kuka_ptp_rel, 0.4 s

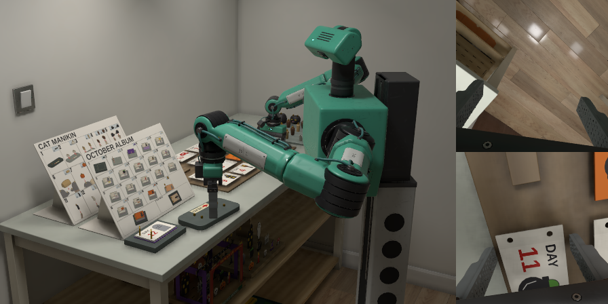R joints 71 124 -99 111 -89 62 -72, 196 -690 30, 1 0 -100, 85 -52 1, 85. L joints 110 77 -93 118 102 -102 42, 457 405 252, 0 0 -100, 0 100 0, 110. Torso joints 582. Base. Camera 453 1839 876, -2 -95 -32, -100 2 0

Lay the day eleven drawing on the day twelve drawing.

R: PTP_REL {A1 0.15, A2 -0.01, A3 -0.01, A4 -0.07, A5 0.03, A6 0.12, A7 -0.06}
R: GRIP(70.2)
